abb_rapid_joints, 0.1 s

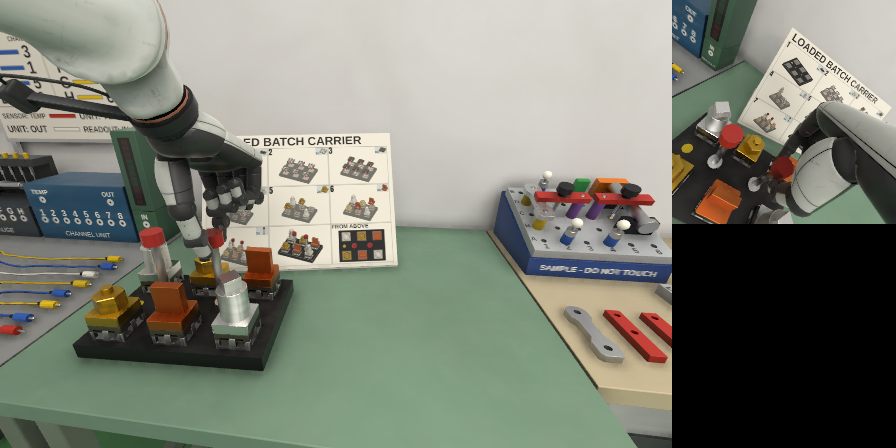R joints 30 -6 111 15 52 -61, 552 -176 976, 2 0 -100, 100 4 2, 18, tips 21 39 176, 23 93 178, 9 63 98, -14 59 88, -31 58 79. Torso joints 362. Base. Camera 160 -420 1180, 91 13 -40, 14 -99 -1
MoveAbsJ [29.9,-5.9,111.5,14.6,51.9,-61.0], vmax, fine, tool0;
g_MoveTo 17.9;
Set_thumb [21.1,38.8,175.7];
Set_index [22.7,93.0,177.6];
Set_middle [9.4,63.1,98.4];
Set_ring [-13.9,58.5,88.2];
Set_little [-30.9,58.1,79.5];
Set_torso [361.5];
Set_base [0.0,0.0,0.0];

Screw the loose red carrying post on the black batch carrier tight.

MoveAbsJ [30.0,-5.8,111.5,14.6,51.8,-61.1], vmax, fine, tool0;
g_MoveTo 14.3;
Set_thumb [6.1,42.8,175.7];
Set_index [37.7,89.0,177.6];
Set_middle [9.3,63.0,98.4];
Set_ring [-13.9,58.6,88.4];
Set_little [-29.9,58.4,78.6];
